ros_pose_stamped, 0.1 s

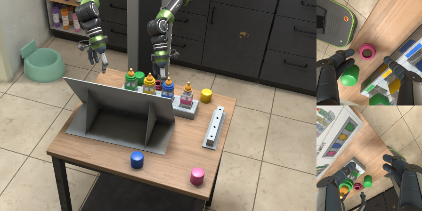R 522 -161 162, 0 0 -100, -76 -65 -1, 60, tips 0 -39 145, 12 38 147, -12 38 147. L 442 99 59, 0 0 -100, 95 32 0, 65, tips 0 42 146, 12 -41 147, -12 -40 146. Base. Camera 1981 179 1299, -74 -4 -68, -9 99 4
right_pose: {position: {x: 0.5224, y: -0.1605, z: 0.1617}, orientation: {x: -0.908, y: 0.419, z: -0.001, w: 0.003}}
right_gripper: {position: 0.0597}
right_thumb: {thumb_x: 0.0000, thumb_y: -0.0389, thumb_z: 0.1451}
right_index: {index_x: 0.0115, index_y: 0.0380, index_z: 0.1468}
right_middle: {middle_x: -0.0115, middle_y: 0.0378, middle_z: 0.1466}
left_pose: {position: {x: 0.4417, y: 0.0987, z: 0.0594}, orientation: {x: -0.584, y: -0.812, z: 0.000, w: 0.000}}
left_gripper: {position: 0.0649}
left_thumb: {thumb_x: 0.0000, thumb_y: 0.0416, thumb_z: 0.1457}
left_index: {index_x: 0.0115, index_y: -0.0405, index_z: 0.1468}
left_middle: {middle_x: -0.0115, middle_y: -0.0403, middle_z: 0.1461}
base: {forward: 0.0000, left: 0.0000, turn_left: 0.000}

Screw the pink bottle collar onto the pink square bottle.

right_pose: {position: {x: 0.5222, y: -0.1603, z: 0.1619}, orientation: {x: -0.908, y: 0.419, z: -0.001, w: 0.003}}
right_gripper: {position: 0.0601}
right_thumb: {thumb_x: 0.0000, thumb_y: -0.0396, thumb_z: 0.1452}
right_index: {index_x: 0.0115, index_y: 0.0384, index_z: 0.1469}
right_middle: {middle_x: -0.0115, middle_y: 0.0375, middle_z: 0.1466}
left_pose: {position: {x: 0.4412, y: 0.0983, z: 0.0570}, orientation: {x: -0.584, y: -0.812, z: 0.000, w: -0.001}}
left_gripper: {position: 0.0648}
left_thumb: {thumb_x: 0.0000, thumb_y: 0.0416, thumb_z: 0.1458}
left_index: {index_x: 0.0115, index_y: -0.0410, index_z: 0.1468}
left_middle: {middle_x: -0.0115, middle_y: -0.0406, middle_z: 0.1461}
